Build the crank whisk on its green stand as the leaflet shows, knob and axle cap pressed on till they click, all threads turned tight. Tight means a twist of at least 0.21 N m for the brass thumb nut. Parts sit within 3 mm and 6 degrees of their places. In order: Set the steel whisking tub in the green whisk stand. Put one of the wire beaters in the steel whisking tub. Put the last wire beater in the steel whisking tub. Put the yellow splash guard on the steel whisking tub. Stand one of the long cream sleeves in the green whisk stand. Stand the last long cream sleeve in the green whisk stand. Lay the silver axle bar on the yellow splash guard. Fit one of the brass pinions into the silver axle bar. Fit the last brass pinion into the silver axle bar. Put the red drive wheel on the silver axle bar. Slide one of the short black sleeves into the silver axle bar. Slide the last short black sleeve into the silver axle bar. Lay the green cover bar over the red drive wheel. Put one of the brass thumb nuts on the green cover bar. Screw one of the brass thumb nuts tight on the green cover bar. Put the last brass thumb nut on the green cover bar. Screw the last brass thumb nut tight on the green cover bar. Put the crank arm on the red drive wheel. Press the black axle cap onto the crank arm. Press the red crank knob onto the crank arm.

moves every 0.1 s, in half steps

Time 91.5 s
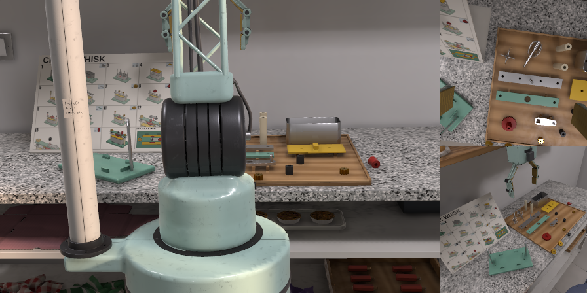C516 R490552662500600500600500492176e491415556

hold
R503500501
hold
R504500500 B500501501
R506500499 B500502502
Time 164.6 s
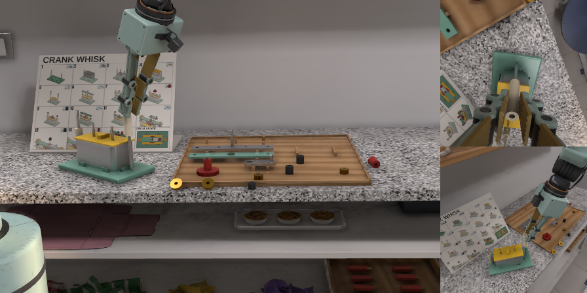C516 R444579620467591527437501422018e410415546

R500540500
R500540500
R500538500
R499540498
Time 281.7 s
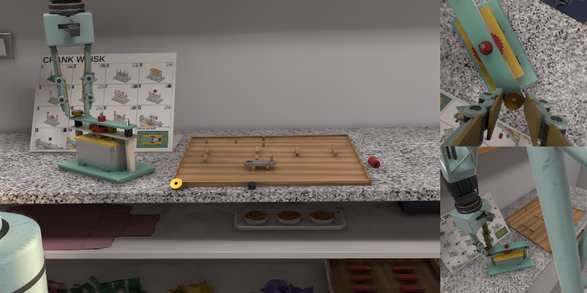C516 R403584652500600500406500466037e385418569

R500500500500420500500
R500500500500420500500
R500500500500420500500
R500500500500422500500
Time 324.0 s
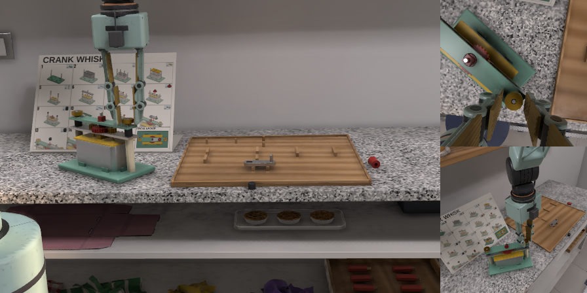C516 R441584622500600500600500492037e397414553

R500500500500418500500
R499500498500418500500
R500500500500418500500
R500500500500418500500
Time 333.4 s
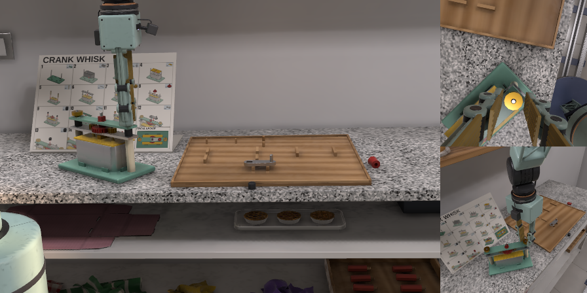C516 R441584622500600501506501400037e397414553

R500500500500422500500
R500500500500420500500
R500500500500420500500
R500500500499420498500
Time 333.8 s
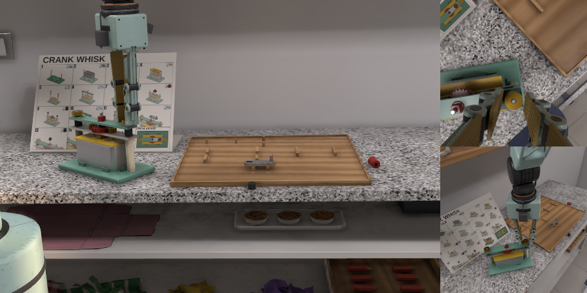C516 R441584622499600501562501422037e397414553

R500500500499422498500
R500500500500422500500
R500500500500420500500
R500500500500420500500
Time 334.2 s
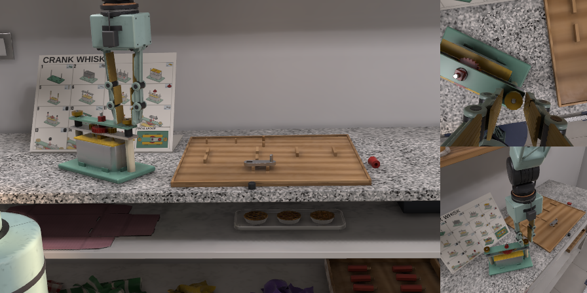C516 R441584622500600500596500471037e397414553

R500500500500418500500
R500500500500418500500
R500500500500418500500
R500500500500418500500
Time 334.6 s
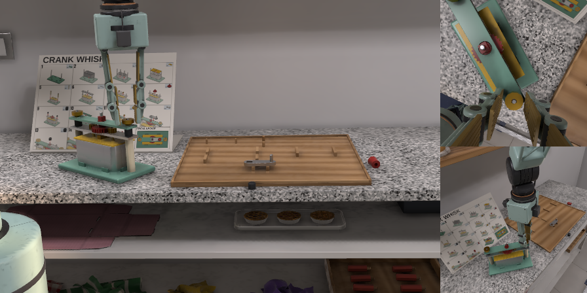C516 R441584622500600500597500525037e397414553

R500500500500418500500
R500500500500418500500
R500500500500418500500
R500500500500418500500
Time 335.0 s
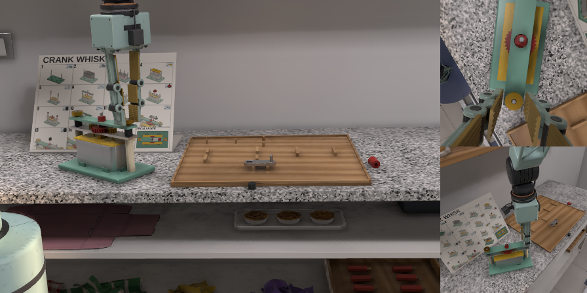C516 R441584622500600500558500582037e397414553

R500500500500440500500
R500500500500474500500
hold
hold
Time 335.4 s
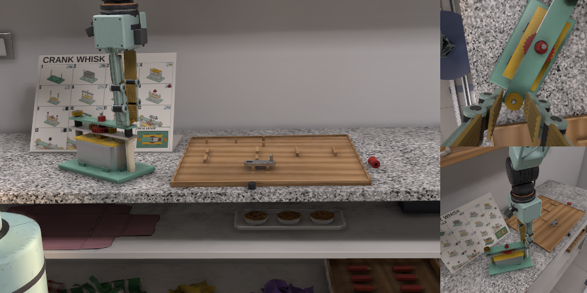C516 R441584622500600500533500594037e397414553

hold
R500500500500500500500
R500502500
hold
hold
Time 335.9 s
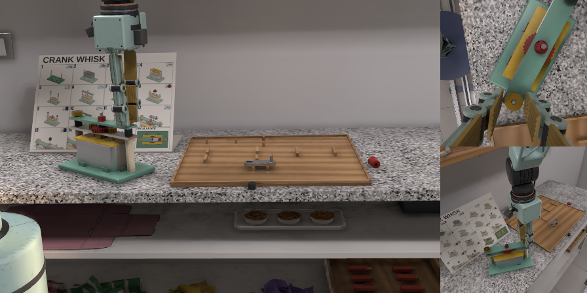C516 R441584622500600500533500594037e397414553

hold
R500500500500500500463
hold
hold
hold
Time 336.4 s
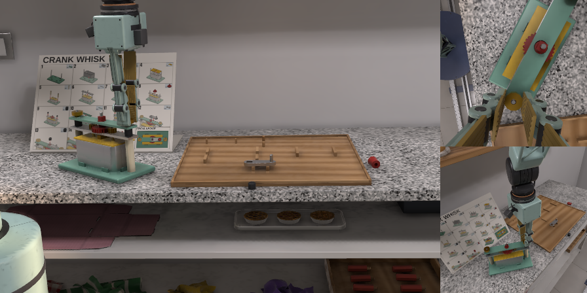C516 R441584622500600500533500594027e397414553

hold
hold
R499500498500508500500
R499500498500536500500
R499500498500566500500
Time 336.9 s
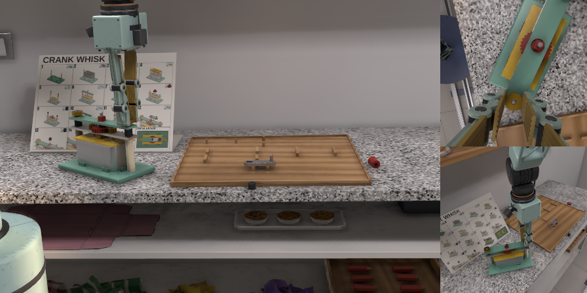C516 R441584622500600500544500590027e397414553

R499500498500578500500
R499500498500580500500
R499500498500582500500
R499500498500582500500
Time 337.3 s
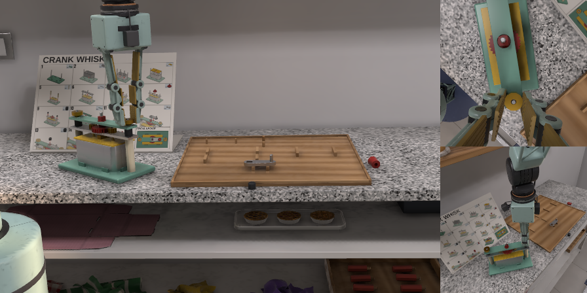C516 R441584622500600500587500550027e397414553

R499500498500580500500
R499500498500580500500
R499500498500580500500
R499500498500580500500
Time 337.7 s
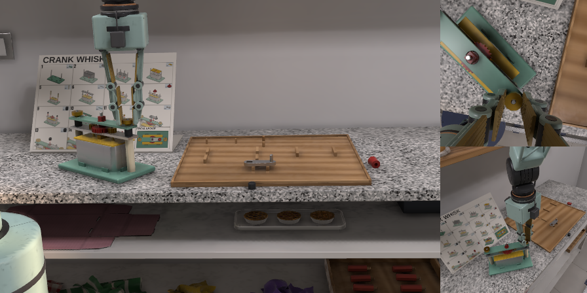C516 R441584622500600500600500492027e397414553

R499500498500580500500
R499500498500582500500
R499500498500582500500
R499500498500580500500
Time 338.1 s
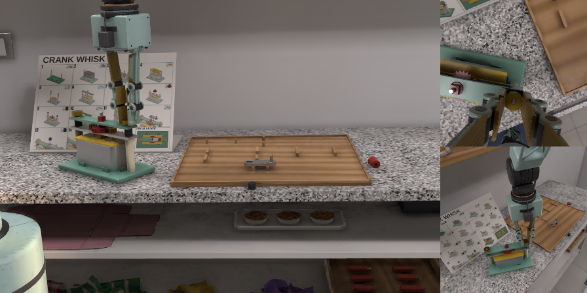C516 R441584622500600500577500436027e397414553

R499500498500580500500
R499500498500580500500
R497500499500580500500
R497500499500582500500
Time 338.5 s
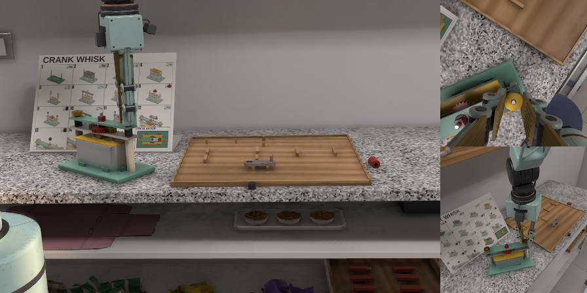C516 R441584622500600500527500404027e397414553

R497500499500582500500
R499500498500580500500
R499500498500580500500
R497500499500580500500
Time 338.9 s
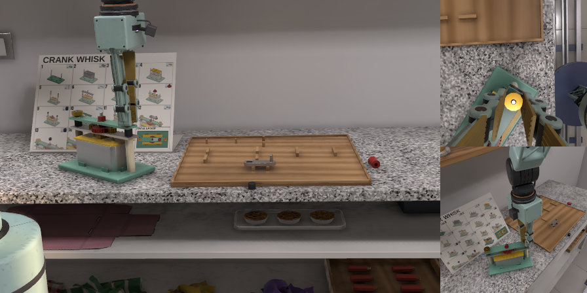C516 R441584622500600500467500406027e397414553

R497500499500580500500
R497500499501580502500
R498500501501580502500
R498498501500582500500
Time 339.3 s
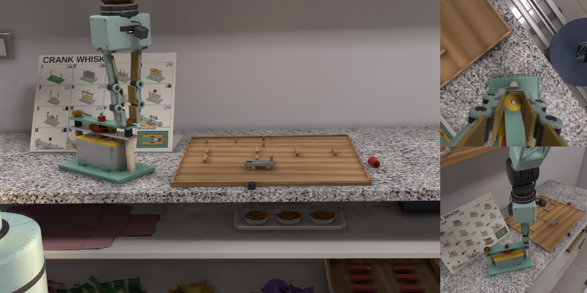C516 R441584622500600500419500441027e397414553

R498498501500582500500
R498498501500580500500
R500498500500580500500
R500498500500580500500
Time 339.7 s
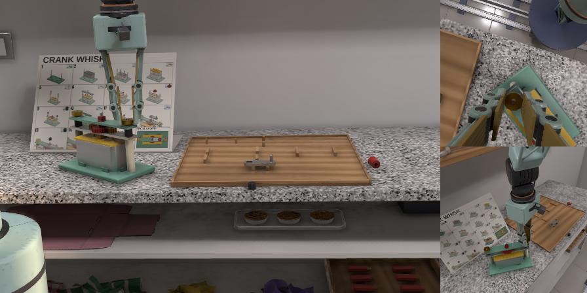C516 R441584622500600500400500498027e397414553

R500498500500576500500
R498498501500550500500
hold
hold
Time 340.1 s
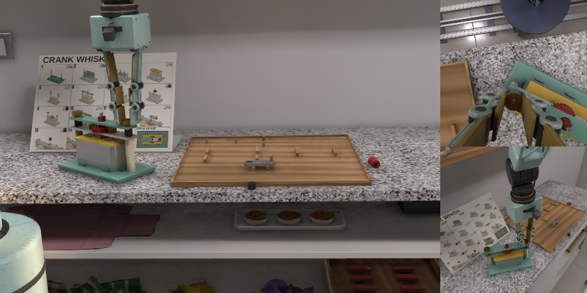C516 R441585622500600500406500535027e397414553

R500498500
R500498500502500499510
hold
hold
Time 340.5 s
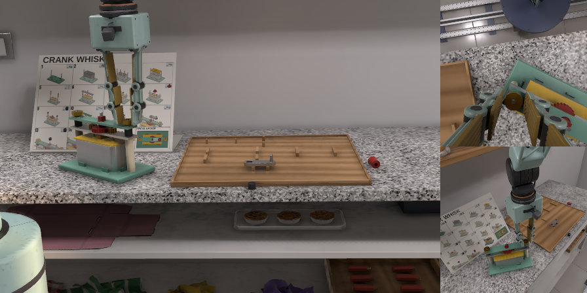C516 R441584622501600501406500535037e397414553

hold
R500500500498496501500
R500500500498468501500
R500502500500438500500
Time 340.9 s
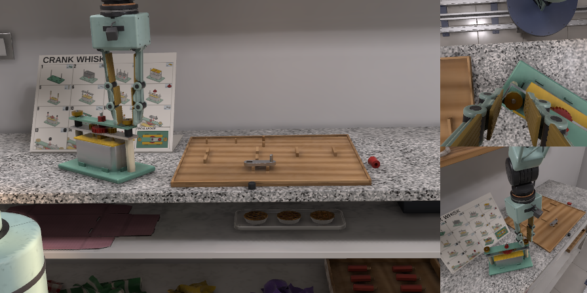C516 R441584622500600500402500519037e397414553

R499500498500424500500
R500500500500420500500
R500500500500420500500
R500500500500420500500
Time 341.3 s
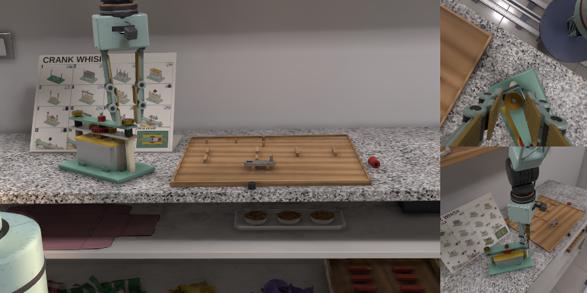C516 R441584622500600500408500460037e397414553

R500500500500422500500
R500500500500422500500
R500500500500420500500
R500500500500420500500
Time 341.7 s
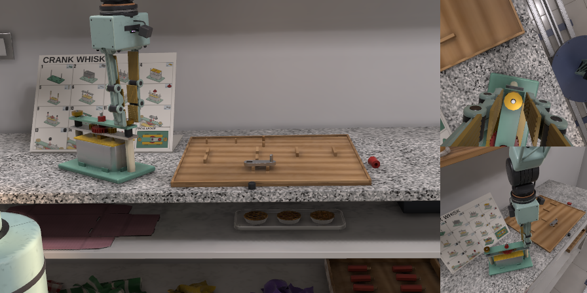C516 R441584622500600500448501415037e397414553

R500500500500422500500
R500500500500422500500
R500500500500420500500
R500500500498420501500
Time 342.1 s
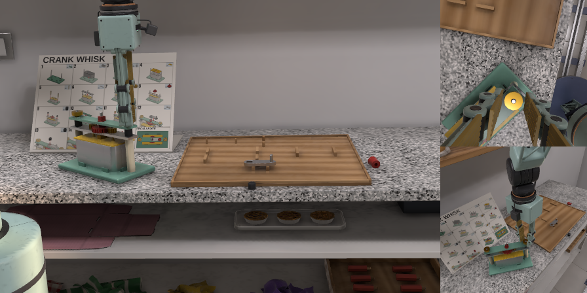C516 R441584622500600501505501400037e397414553

R500500500498422501500
R500500500500422500500
R500500500500422500500
R500500500500420500500
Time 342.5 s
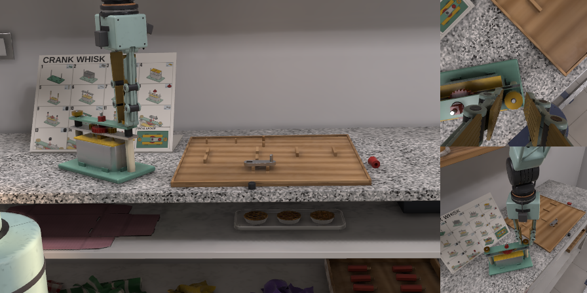C516 R441584622500600500561500421037e397414553

R500500500500420500500
R500500500500422500500
R500500500500422500500
R500500500500420500500
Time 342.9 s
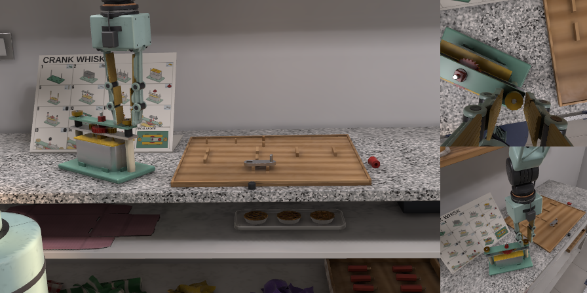C516 R441584622500600500595500469037e397414553

R500500500500418500500
R500500500500418500500
R500500500500418500500
R500500500500418500500
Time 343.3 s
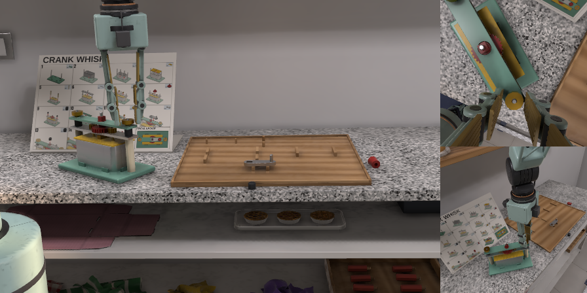C516 R441584622500600500595500531037e397414553

R500500500500418500500
R500500500500418500500
R500500500500418500500
R500502500500418500500
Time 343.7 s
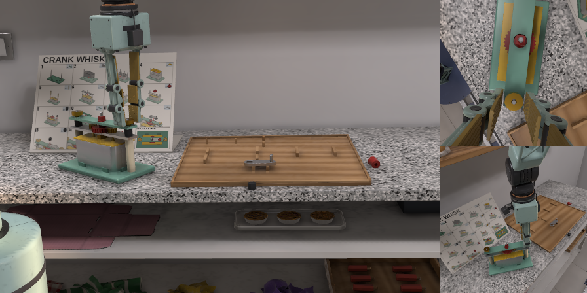C516 R441584622500600500559500581037e397414553

R500500500500418500500
R500498500500420500500
R500500500500420500500
R502500499500420500500
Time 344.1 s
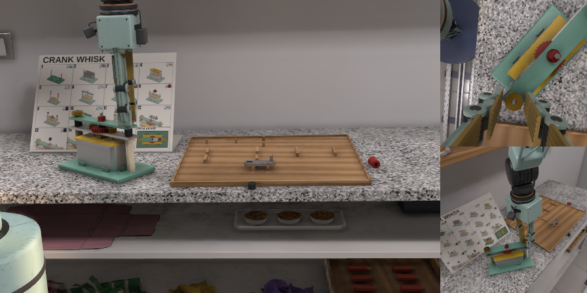C516 R441584622500600500509500600037e397414553

R500500500500422500500
R500500500500426500500
R500500500500452500500
R500500500500482500500
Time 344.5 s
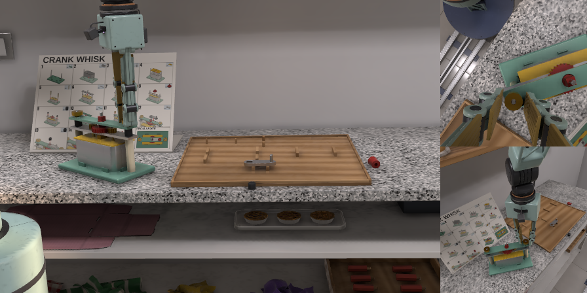C516 R441584622500600500458500591037e397414553

R500500500
hold
R500500500500500500463
hold
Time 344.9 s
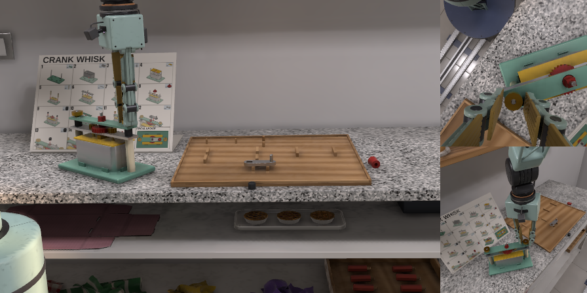C516 R441584622500600500457500590030e397414553

hold
hold
R500500500500504500500
R500500500500532500500
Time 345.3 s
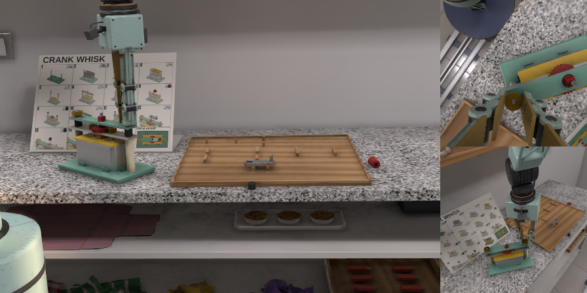C516 R441584622500600500461500592027e397414553

R500500500500562500500
R500500500500576500500
R500500500500580500500
R500500500500580500500
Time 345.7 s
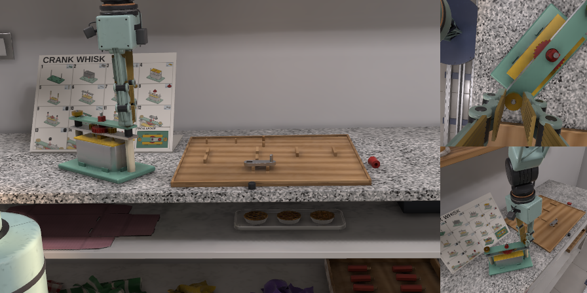C516 R441584622500600500518500598027e397414553

R500500500500580500500
R500500500500582500500
R499500498500582500500
R499500498500582500500
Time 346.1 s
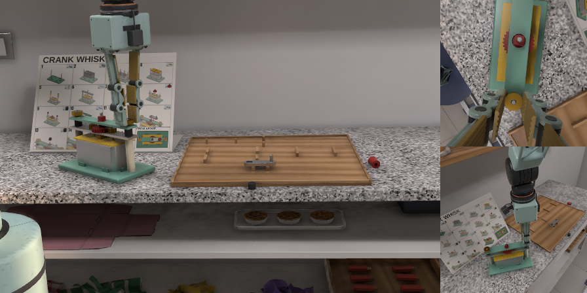C516 R441584622500600500572500570027e397414553

R499500498500582500500
R499500498500582500500
R499500498500582500500
R499500498500582500500
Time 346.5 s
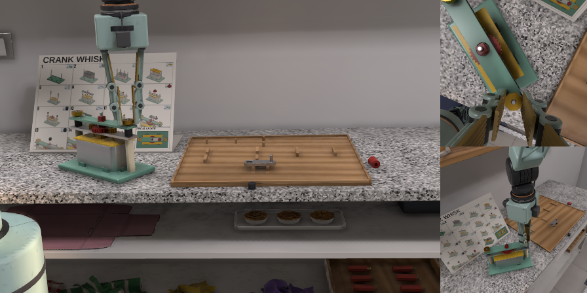C516 R441584622500600500599500514027e398414553

R499500498500582500500
R499500498500582500500
R499500498500582500500
R499500498500580500500
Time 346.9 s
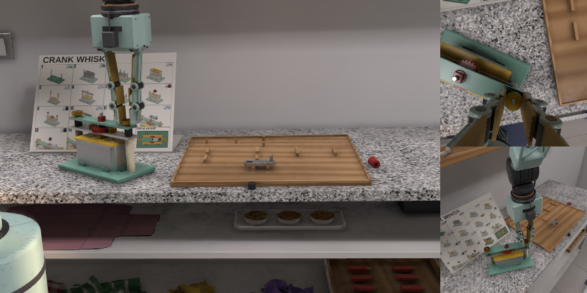C516 R441584622500600500589500454027e398414553

R499500498500580500500
R499500498500580500500
R497500499500580500500
R497500499500578500500
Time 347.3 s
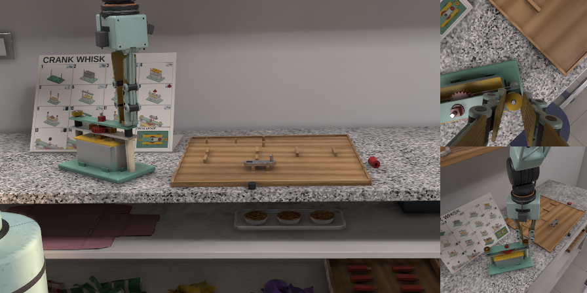C516 R441584622500600500546500411027e398414553

R497500499500578500500
R497500499500580500500
R497500499500580500500
R497500499500578500500
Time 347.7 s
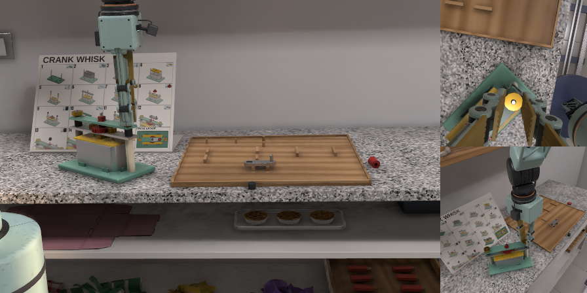C516 R441584622500600500495500400027e397414553

R497498499500578500500
R497498499500580500500
R497498499500580500500
R498498501501558502500
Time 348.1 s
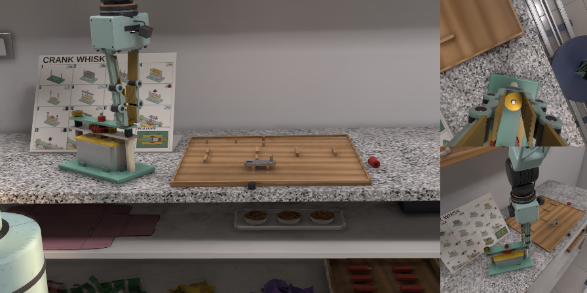C516 R441584622501600500437500423027e397414553

R498498501501526502500
hold
hold
R499500498500502500520
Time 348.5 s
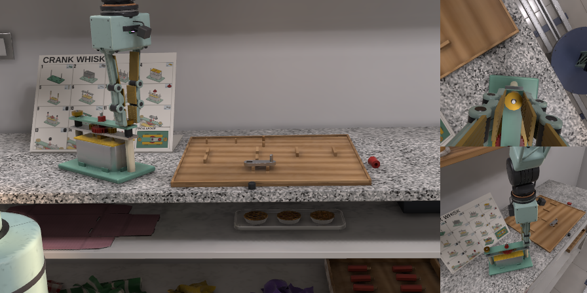C516 R441584622500600500433500426027e397414553

hold
hold
hold
hold
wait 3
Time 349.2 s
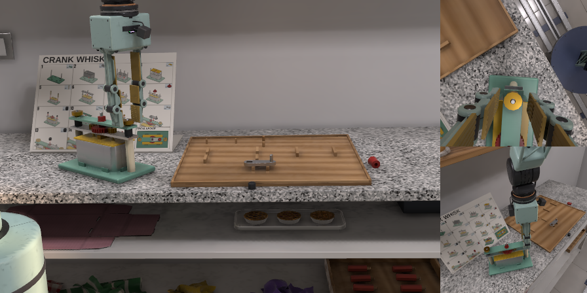C516 R441584622500600500432500427047e397414553

R505482502
R517464502500496500500
R544460501500488500500
R573474503500480500500
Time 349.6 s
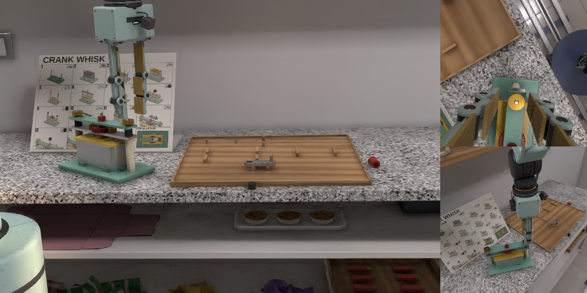C516 R443579622500600501434501425048e397413550

R591504503498476501500
R597532502499476498500
R598548503499476498500
R597548502500474496500
